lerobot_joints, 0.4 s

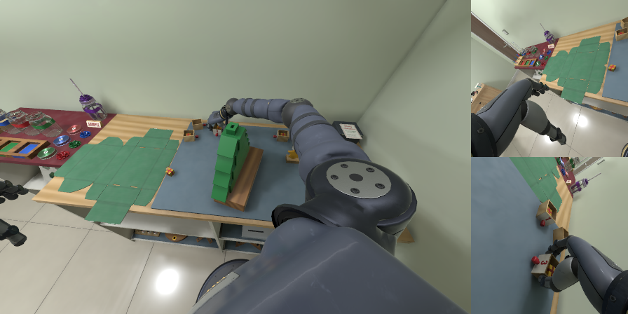R joints 70 50 -91 54 101 -29 -48, 691 -438 44, 21 -27 -94, 79 61 0, 45, tips 15 17 124, 23 77 126, 6 77 126, -10 40 63, -21 39 57. L joints 112 56 -91 130 75 -85 75, 460 180 332, 0 0 -100, -100 0 0, 96, tips 15 12 123, 21 -106 124, 4 -106 125, -13 -107 122, -28 -104 102. Torso joints 756. Base. Head -42 50. Camera 108 -52 623, 48 -43 -77, -67 -74 0
{"right_j1.pos": 70.4, "right_j2.pos": 49.9, "right_j3.pos": -90.7, "right_j4.pos": 54.3, "right_j5.pos": 100.8, "right_j6.pos": -29.3, "right_j7.pos": -48.1, "right_grip.pos": 47, "right_thumb_x.pos": 15.4, "right_thumb_y.pos": 17.3, "right_thumb_z.pos": 124.3, "right_index_x.pos": 23.3, "right_index_y.pos": 77.2, "right_index_z.pos": 125.6, "right_middle_x.pos": 6.0, "right_middle_y.pos": 77.0, "right_middle_z.pos": 125.6, "right_ring_x.pos": -10.0, "right_ring_y.pos": 40.1, "right_ring_z.pos": 63.5, "right_little_x.pos": -21.1, "right_little_y.pos": 39.4, "right_little_z.pos": 57.4, "left_j1.pos": 111.9, "left_j2.pos": 56.0, "left_j3.pos": -90.7, "left_j4.pos": 129.9, "left_j5.pos": 75.1, "left_j6.pos": -85.4, "left_j7.pos": 74.7, "left_grip.pos": 100, "left_thumb_x.pos": 15.1, "left_thumb_y.pos": 12.0, "left_thumb_z.pos": 123.1, "left_index_x.pos": 21.1, "left_index_y.pos": -105.7, "left_index_z.pos": 124.2, "left_middle_x.pos": 4.0, "left_middle_y.pos": -106.2, "left_middle_z.pos": 125.3, "left_ring_x.pos": -12.5, "left_ring_y.pos": -106.9, "left_ring_z.pos": 121.5, "left_little_x.pos": -28.1, "left_little_y.pos": -104.4, "left_little_z.pos": 102.2, "t1.pos": 755.7, "forward.pos": 0.0, "left.pos": 0.0, "turn_left.pos": 0.0, "pan.pos": -41.8, "tilt.pos": 49.9}

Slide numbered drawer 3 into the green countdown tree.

{"right_j1.pos": 73.6, "right_j2.pos": 52.6, "right_j3.pos": -92.1, "right_j4.pos": 58.9, "right_j5.pos": 96.6, "right_j6.pos": -31.0, "right_j7.pos": -43.8, "right_grip.pos": 30, "right_thumb_x.pos": 17.4, "right_thumb_y.pos": 47.3, "right_thumb_z.pos": 116.3, "right_index_x.pos": 22.3, "right_index_y.pos": 60.2, "right_index_z.pos": 122.6, "right_middle_x.pos": 6.0, "right_middle_y.pos": 60.0, "right_middle_z.pos": 120.6, "right_ring_x.pos": -10.0, "right_ring_y.pos": 40.0, "right_ring_z.pos": 59.2, "right_little_x.pos": -20.1, "right_little_y.pos": 40.4, "right_little_z.pos": 55.0, "left_j1.pos": 111.9, "left_j2.pos": 56.0, "left_j3.pos": -90.7, "left_j4.pos": 130.0, "left_j5.pos": 75.1, "left_j6.pos": -85.4, "left_j7.pos": 74.7, "left_grip.pos": 100, "left_thumb_x.pos": 15.1, "left_thumb_y.pos": 12.0, "left_thumb_z.pos": 123.1, "left_index_x.pos": 21.1, "left_index_y.pos": -105.7, "left_index_z.pos": 124.2, "left_middle_x.pos": 4.0, "left_middle_y.pos": -106.2, "left_middle_z.pos": 125.3, "left_ring_x.pos": -12.5, "left_ring_y.pos": -106.9, "left_ring_z.pos": 121.5, "left_little_x.pos": -28.1, "left_little_y.pos": -104.4, "left_little_z.pos": 102.2, "t1.pos": 755.7, "forward.pos": 0.0, "left.pos": 0.0, "turn_left.pos": 0.0, "pan.pos": -41.8, "tilt.pos": 49.9}
